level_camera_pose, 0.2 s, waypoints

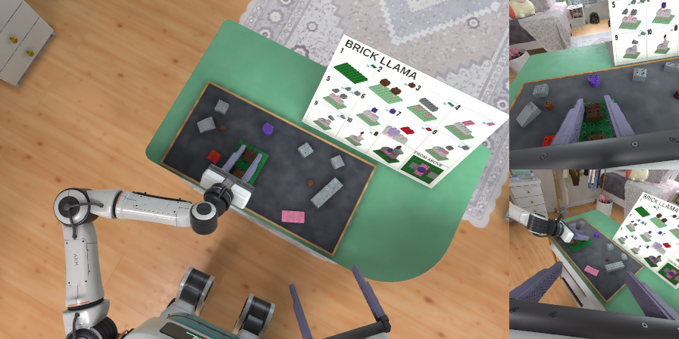R 144 818 -93, -22 62 76, 96 0 28, 128. L -20 1026 228, 40 57 72, 87 1 -49, 41. Camera 1877, -1 98 18, 100 1 0
R536705227478562576596500528128 L495756307540557572587501451041

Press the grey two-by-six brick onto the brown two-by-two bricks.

L502752304543557570585501448046
